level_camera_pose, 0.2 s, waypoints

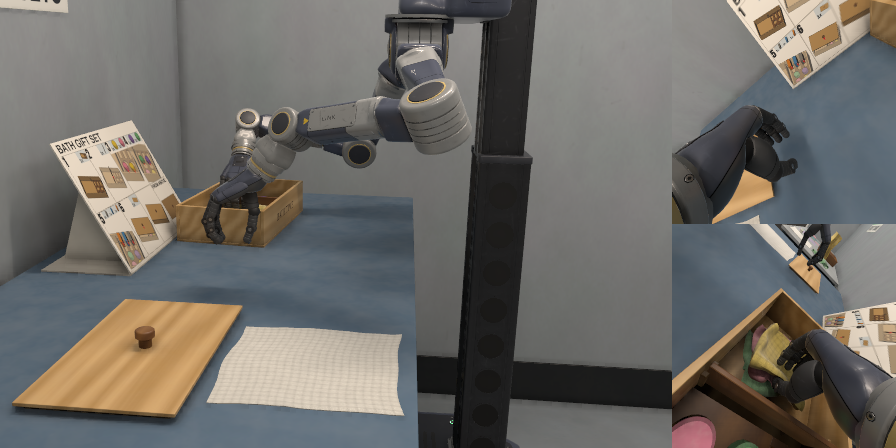R -225 422 1723, -1 100 -7, -9 -7 -99, 21, tips 15 29 124, 21 65 126, 4 65 125, -12 65 121, -27 67 110. L -187 367 1287, 0 100 0, 100 0 -7, 35, tips 15 -22 125, 21 -72 125, 4 -72 125, -13 -73 122, -27 -75 109. Base. Camera 475, 0 26 97, 100 -2 0
R444606681499600493491493401021t500500500i500500500m500500500r500500500l500500500 L453592572500600500600500493035t500500500i500500500m500500500r500500500l500500500 B500500500

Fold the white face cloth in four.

R444604681499600493491493401022t500499500r500501500l500501500
